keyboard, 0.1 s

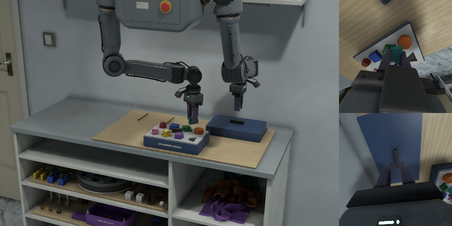R 344 789 2247, 0 100 0, -38 0 -93, 30. L 113 796 2113, 0 100 0, 45 0 -89, 29. Base. Camera 928, 0 34 94, 100 -1 0

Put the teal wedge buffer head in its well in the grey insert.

L> a1 s19 q8 x27
